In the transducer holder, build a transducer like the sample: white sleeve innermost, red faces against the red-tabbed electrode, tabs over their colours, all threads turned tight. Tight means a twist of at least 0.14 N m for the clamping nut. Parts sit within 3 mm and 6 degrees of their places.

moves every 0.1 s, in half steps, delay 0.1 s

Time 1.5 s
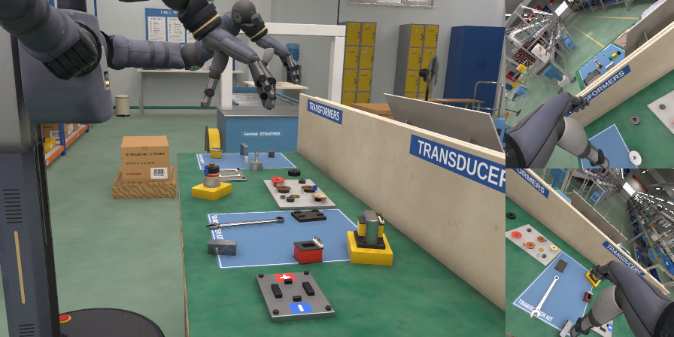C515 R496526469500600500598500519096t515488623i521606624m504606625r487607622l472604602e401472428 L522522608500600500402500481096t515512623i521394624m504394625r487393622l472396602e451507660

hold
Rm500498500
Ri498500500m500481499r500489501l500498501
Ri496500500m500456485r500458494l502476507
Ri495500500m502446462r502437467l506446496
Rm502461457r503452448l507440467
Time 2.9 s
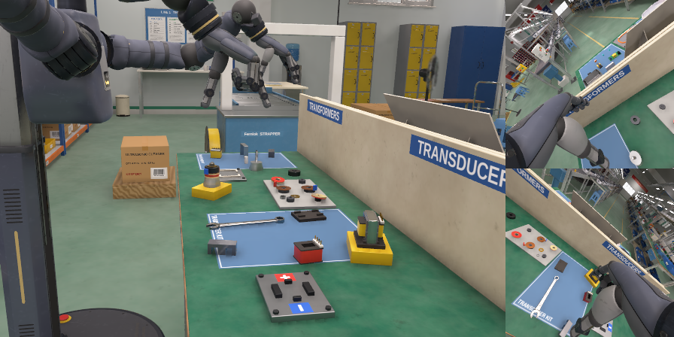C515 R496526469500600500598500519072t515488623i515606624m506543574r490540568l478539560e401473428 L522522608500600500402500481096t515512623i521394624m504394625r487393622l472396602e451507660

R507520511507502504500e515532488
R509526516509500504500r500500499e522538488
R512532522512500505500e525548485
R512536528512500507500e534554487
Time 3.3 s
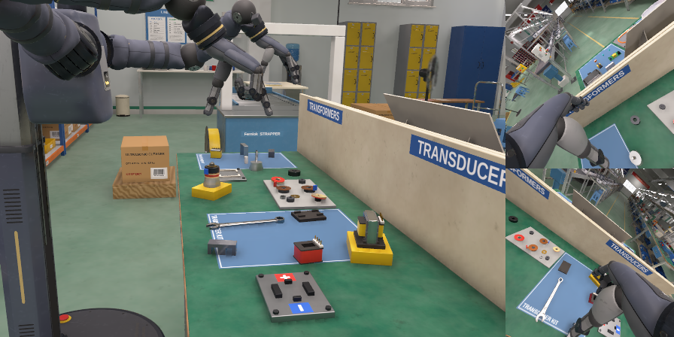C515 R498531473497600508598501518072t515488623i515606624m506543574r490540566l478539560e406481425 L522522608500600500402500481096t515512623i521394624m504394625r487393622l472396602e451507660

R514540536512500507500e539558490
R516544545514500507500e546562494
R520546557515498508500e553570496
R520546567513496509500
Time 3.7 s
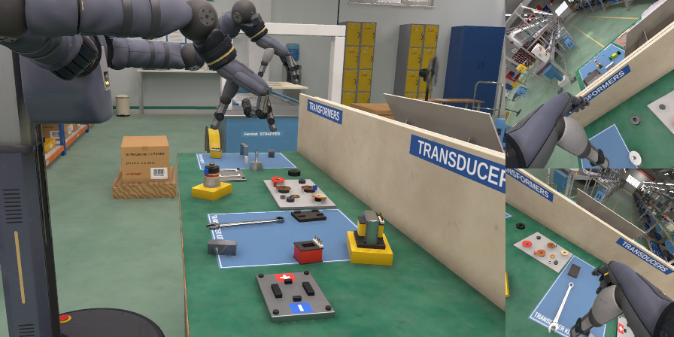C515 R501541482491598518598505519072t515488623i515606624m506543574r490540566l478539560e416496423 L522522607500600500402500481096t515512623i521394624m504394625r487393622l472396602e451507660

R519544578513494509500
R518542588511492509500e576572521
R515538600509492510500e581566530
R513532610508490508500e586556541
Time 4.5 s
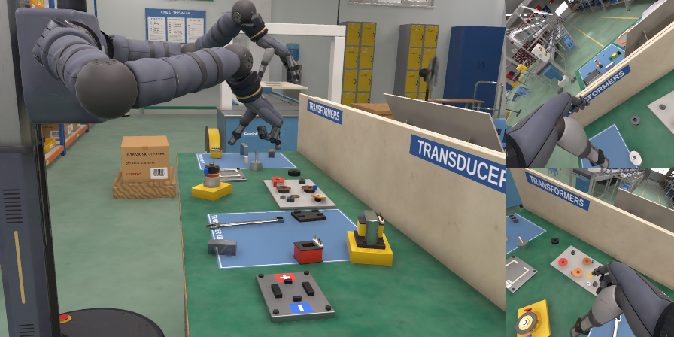C515 R506557527475593527593515535072t515488623i515606624m506543574r490540566l478539560e453522441 L522522608500600500402500481096t515512623i521394624m504394625r487393622l472396602e451507660

R485504628496484499500e581522584
R478500626495484495500e576510589
R473496623492484494500e571498593
R469492616492486492500e562496597
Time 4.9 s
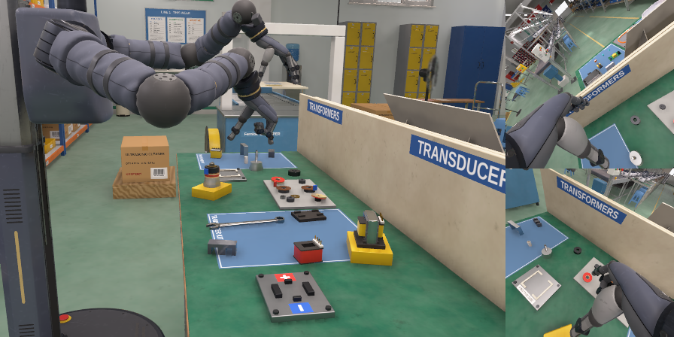C515 R502557555473594520588515545072t515488623i515606624m506543574r490540566l478539560e470524462 L522523608500600500402500481096t515512623i521394624m504394625r487393622l472396602e451507660

R465490609491486488500e553490595
R461490600492486488500e544482594
R461488592492488486500e537478589
R460488583492490486500e530476587
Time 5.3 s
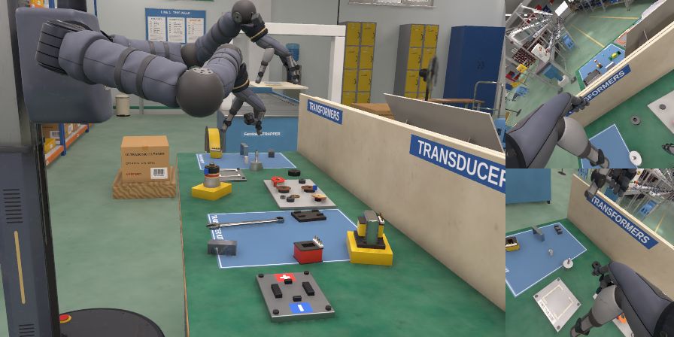C515 R495556579480597511584512554072t515488623i515606624m506543574r490540566l478539560e481521483 L522522608500600500402500481096t515512623i521394624m504394625r487393622l472396602e451507660

R462490573492490486500e522476581
R463490564494490485500e515476571
R465492555494492485500e511476563
R469494546494494487500e507480556
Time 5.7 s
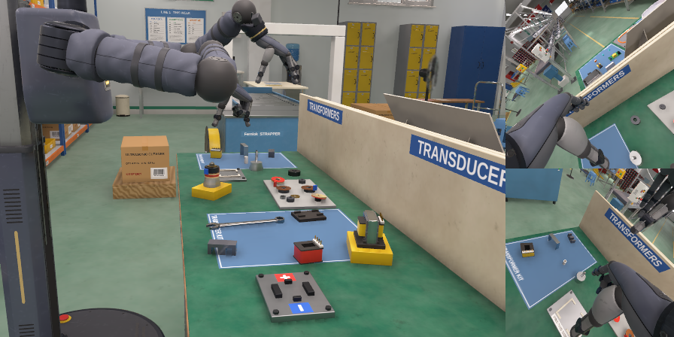C515 R487553594490599503580506559072t515488623i515606624m506543574r490540566l478539560e484515500 L522522608500600500402500481096t515512623i521394624m504394625r487393622l472396602e451507660

R475494536497494488500e502486547
R481494528497496490500e502484537
R485496521498496494500
R491498513499498496500
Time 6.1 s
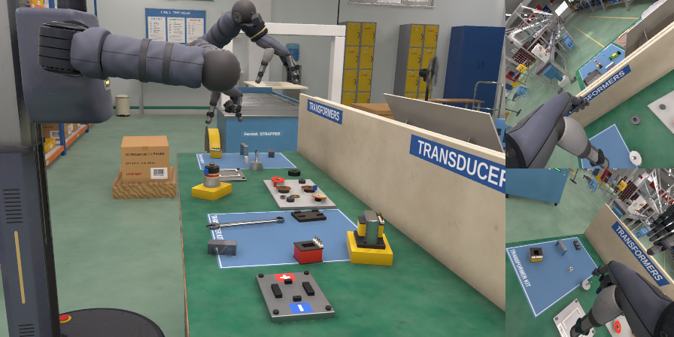C515 R482552602499600500578501562072t515488623i515606624m506543574r490540566l478539560e485512508 L522523608500600500402500481096t515512623i521394624m504394625r487393622l472396602e451507660

R495498505
hold
hold
hold
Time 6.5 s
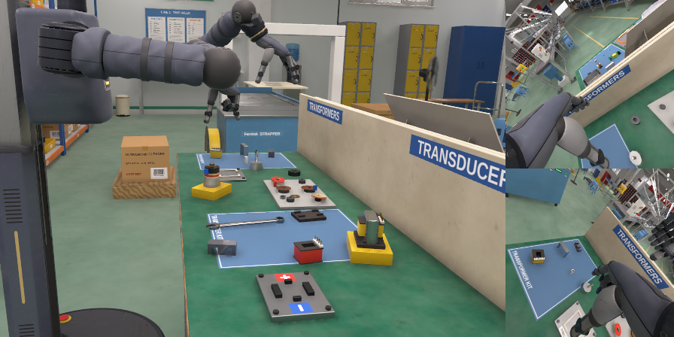C515 R481552603500600500578500563072t515488623i515606624m506543574r490540566l478539560e485512509 L522522608500600500402500481096t515512623i521394624m504394625r487393622l472396602e451507660

B503500495
B511500481
B521499463
R509502495 L509504495 B529499450
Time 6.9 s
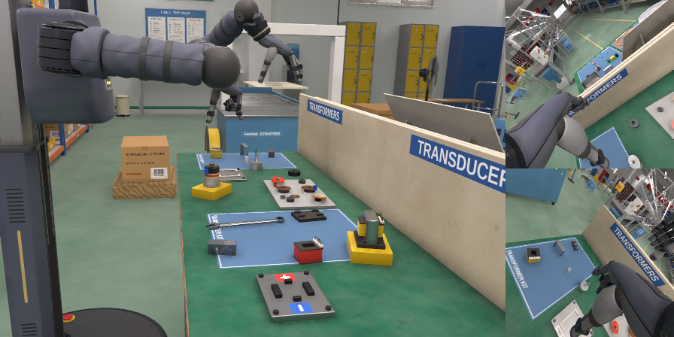C515 R487552598500600500582500558072t515488623i515606624m506543574r490540566l478539560e487512504 L528522600500600500401500487096t515512623i521394624m504394625r487393622l472396602e461507656

B532498447
B529499451
B521499465
B510500483
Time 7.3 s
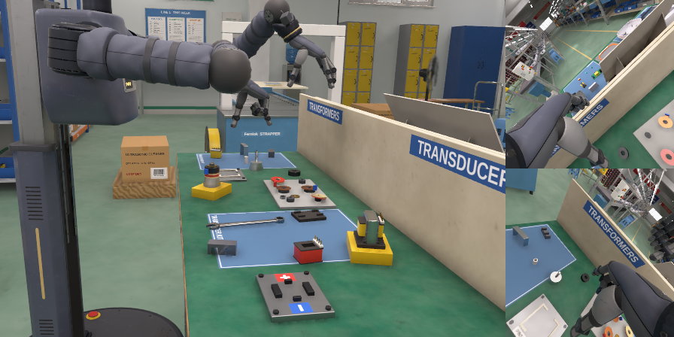C515 R506552581499600500589501546072t515488623i515606624m506543574r490540566l478539560e490512490 L547523578499600500400499501096t515512623i521394624m504394625r487393622l472396602e487507644

R492496506 L490494507
L492496506
hold
hold
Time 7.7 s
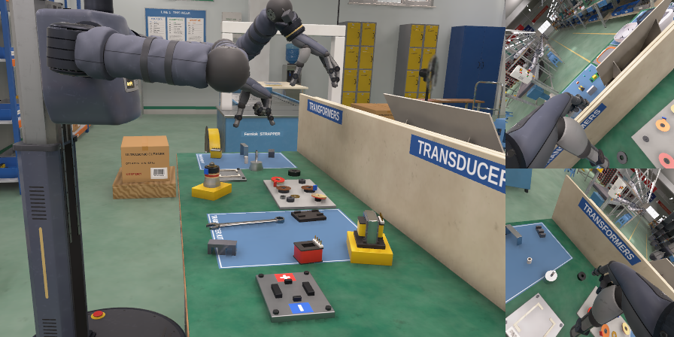C515 R505552582500600500589500545072t515488623i515606624m506543574r490540566l478539560e490512489 L546522578500600500400500502096t515512623i521394624m504394625r487393622l472396602e488507644

hold
hold
hold
R498500501
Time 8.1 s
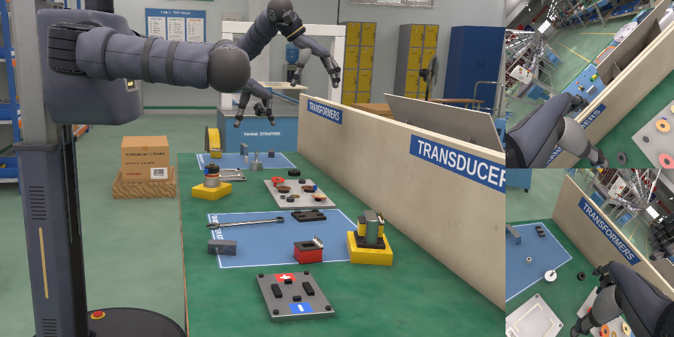C515 R506552581500600500589500545072t515488623i515606624m506543574r490540566l478539560e490512489 L547522578500600500400500502096t515512623i521394624m504394625r487393622l472396602e488507644

hold
Rt500502501i500498501
R500508509t500510502i500490502
R500520522500498500500t500512501i500488501
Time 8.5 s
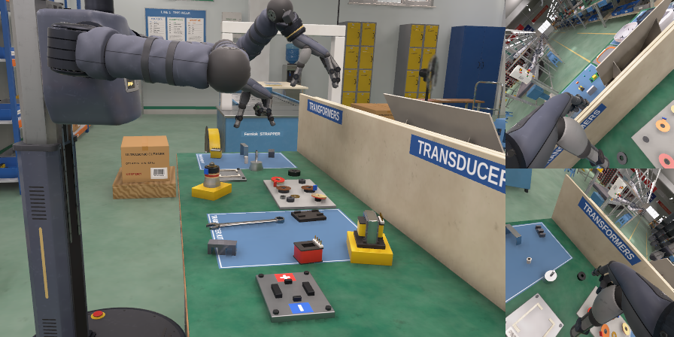C515 R506553582500600500589500545066t515491624i515601625m506543574r490540566l478539560e490512490 L547522578500600500400500502096t515512623i521394624m504394625r487393622l472396602e488507644

R503544546500494500500t500513501i500490500
R507566566500492500500t500508500i500494497
R508576577500492500500i500491488
R508576577500492500500t500501497i501488482
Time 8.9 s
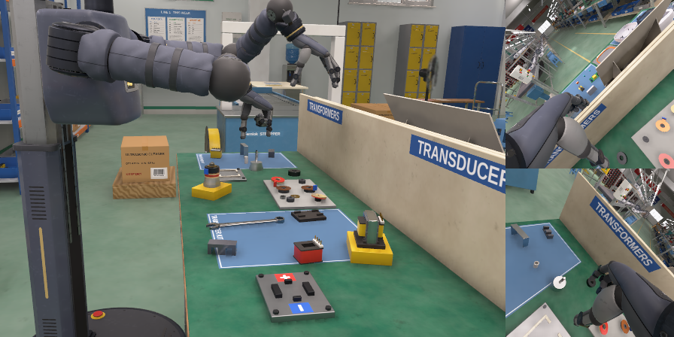C515 R507566595499600500587501550046t515504625i515586622m506543574r490540566l478539560e490519502 L547522578500600500400500502096t515512623i521394624m504394625r487393622l472396602e488507644

R504560561501494497500t500505493i501490486e492526554
R502538539501496497500t501511485i501490494
R500518518502498499500t501510484i501490499
Rt500510489i501489500
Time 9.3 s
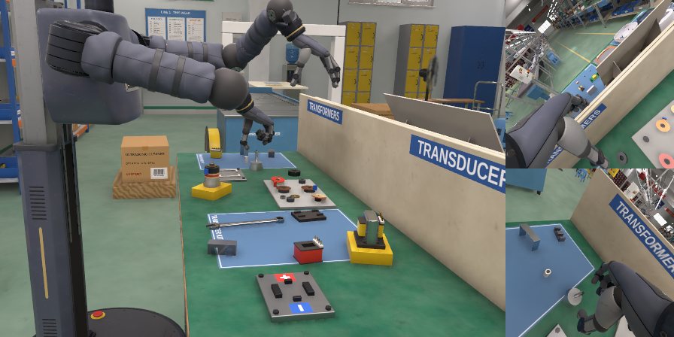C515 R508575605500600500585500553027t517515611i517571608m506543574r490540566l478539560e489523510 L547522578500600500400500502096t515512623i521394624m504394625r487393622l472396602e488507644

Rt500509496i500495500
Rt501511499i500496500
Rt501510499
Rt500500499i501494498r500500499l501500499
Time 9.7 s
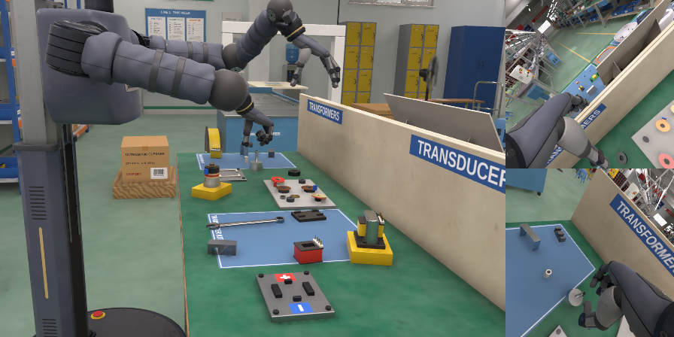C515 R508575605500600500585500553012t517527607i517565608m506543574r490540566l478539560e489524510 L547522578500600500400500502096t515512623i521394624m504394625r487393622l472396602e488507644

Ri500499500r500501500l501500500
Rt501501500i500501500
R500500500t501503500
R501506502t501504500
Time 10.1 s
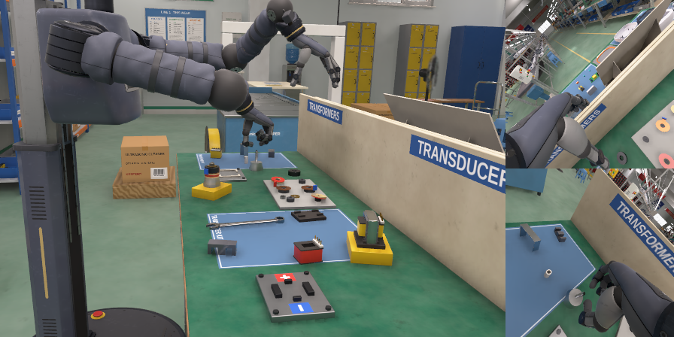C515 R508575605500600500585500553011t518528606i518564608m506543574r490541566l479539560e489524510 L547522578500600500400500502096t515512623i521394624m504394625r487393622l472396602e488507644

R502512504t500505498i501494497m500500499r500500499l500500499
R502520504t500501500i499500500m500500501r500499500l500499500
R499526503i500502501m500500501e493524504
R499526503e490532503
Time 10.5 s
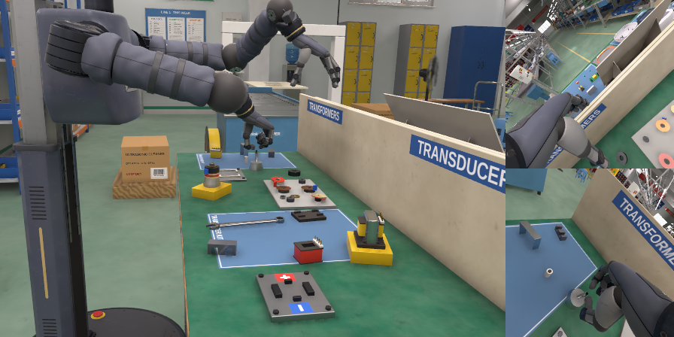C515 R508579605500600500585500553008t518530606i518563608m506543574r490540566l479539560e488527511 L547522578500600500400500502096t515512623i521394624m504394625r487393622l472396602e488507644

R500520500i500501500e491530500
R500510500e494520501
Re498506501
R500500500
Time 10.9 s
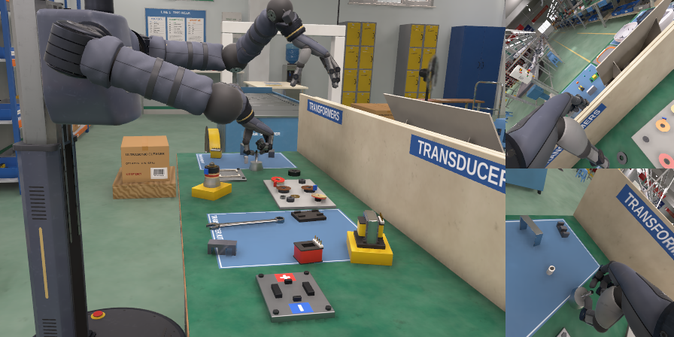C515 R508582605500600500585500553009t518530606i518564608m506543575r490540566l479539560e486531511 L547522578500600500400500502096t515512623i521394624m504394625r487393622l472396602e488507644

hold
Rt500502500i500498500
Rt500505500i500495500
hold
Ri501495500
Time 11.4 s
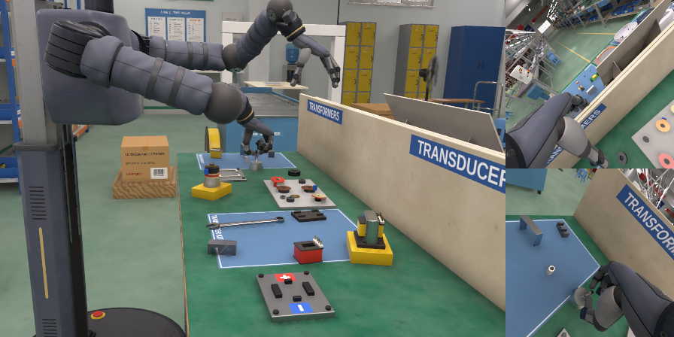C515 R508582605500600500585500553003t518533606i518560608m506543575r490540566l479539560e486531511 L547522578500600500400500502096t515512623i521394624m504394625r487393622l472396602e488507644

Ri501495500
Rt500501500i501495500
Rt500502500i500495500
Rt500503500i500497500
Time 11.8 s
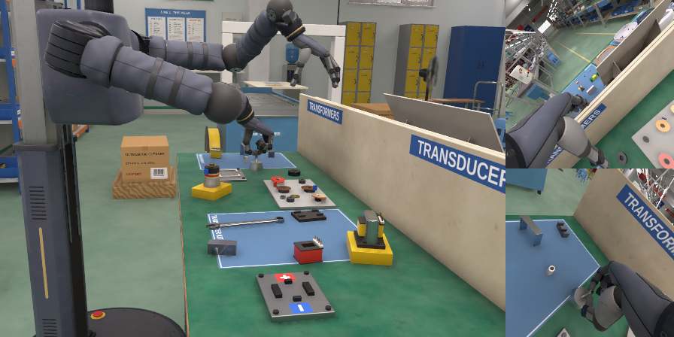C515 R508582605500600500585500553000t518535606i519555608m506543575r490540566l479539560e486531511 L547522578500600500400500502096t515512623i521394624m504394625r487393622l472396602e488507644

Rt500502499i500497498m500500499r500501499l500501499
Rt501506496i502493495m500500497r500500497l500500498
Rt501511493i502489492m500500497l501500497
R500494500m500500497r500500497l501500497
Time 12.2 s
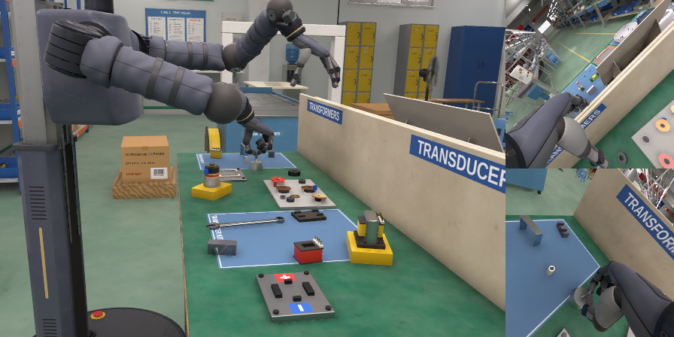C515 R508582605500600500585500553000t518536605i521554607m506543572r490540564l479539558e486531511 L547522578500600500400500502096t515512623i521394624m504394625r487393622l472396602e488507644

R498486501t501511494i501488493m500500497r500500497
R500476500m500500497r500500497l500500497
R500466496500502500500m500500497r500500497
R502452472500508500500m500500497r500500497l500500498
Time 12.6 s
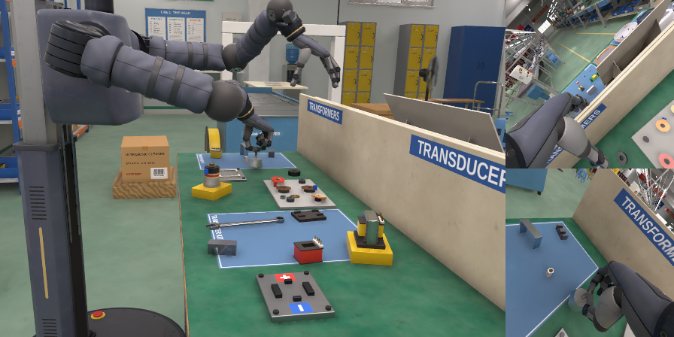C515 R508578605500600500585500552000t517536606i519554608m506543568r491540560l479539554e487529511 L547522578500600500400500502096t515512623i521394624m504394625r487393622l472396602e488507644

R502440443500516500500m500500497l500501498
R505452410500526500500m500500497r499501498e509476435
R507474386499534498500e503486418
R506490376499536498500m500501498l500501499e495498411
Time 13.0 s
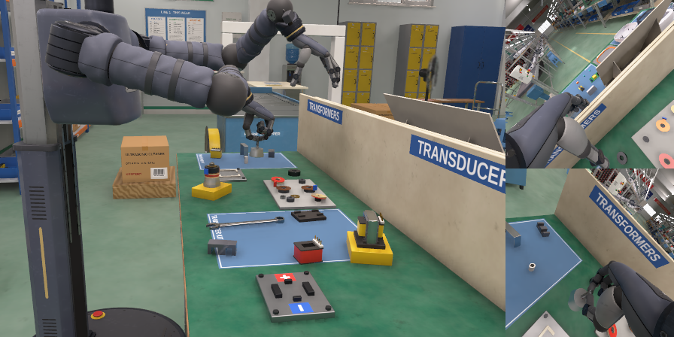C515 R510568587501600500594499535000t517536606i519554608m506543564r490540558l479540552e489525497 L547522578500600500400500502096t515512623i521394624m504394625r487393622l472396602e488507644

R508498375498536501500r500501499e487504410
R508502375498538501500e481504411
R506500376497538499500e476502413
R506500376497538499500t503511494m500501499r500502499l500501499e470500412
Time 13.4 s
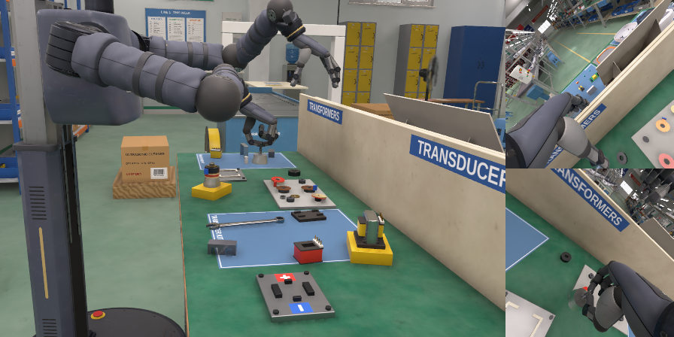C515 R511567559502600500600498508000t517536606i519554608m506544563r490541557l478541552e485526476 L547522578500600500400500502096t515512623i521394624m504394625r487393622l472396602e488507644

R508502375497538499500e465498414
R509502376497536499500e460498417
R507500377497536499500e455492417
R507500377497538499500e453488421
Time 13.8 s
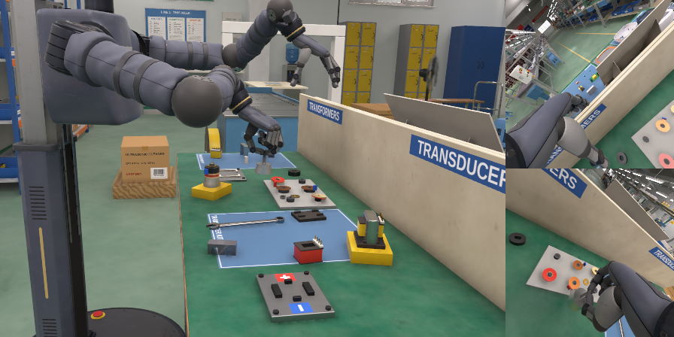C515 R513568532502600498598497480000t518536606i519554608m506545562r490543556l478542551e476525457 L547522578500600500400500502096t515512623i521394624m504394625r487393622l472396602e488507644

R507500377497538499500e448488425
R507500377498536501500e444486430
R507498377498536501500
R507498377497536499500
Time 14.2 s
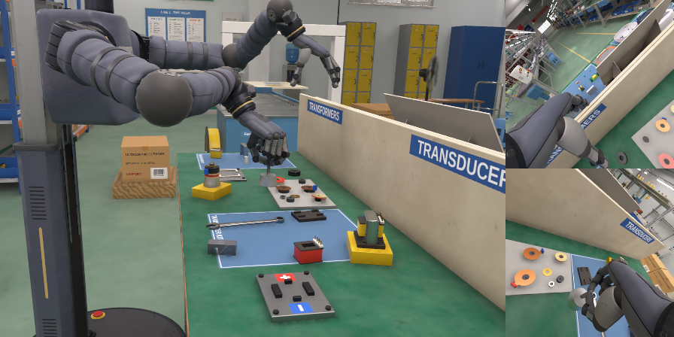C515 R514568504502600497588497453000t518536606i519554608m506545562r490543556l478542551e463522442 L547522578500600500400500502096t515512623i521394624m504394625r487393622l472396602e488507644

R507500377497536499500
R507500377497538499500
R508498379497538499500e445478459
R508498379497536499500e448476464
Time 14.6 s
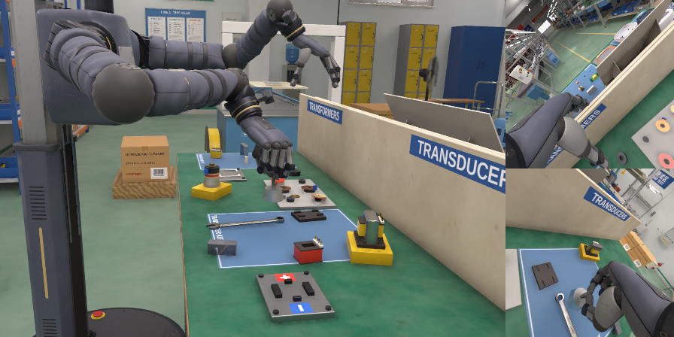C515 R516568477501600495571496430000t518536606i519554608m506545562r490543556l478542551e450518431 L547522578500600500400500502096t515512623i521394624m504394625r487393622l472396602e488507644

R508500379497536499500e454482472
R507500377497536499500e460486478
R509498376497536499500e463486481
R508498379498536501500
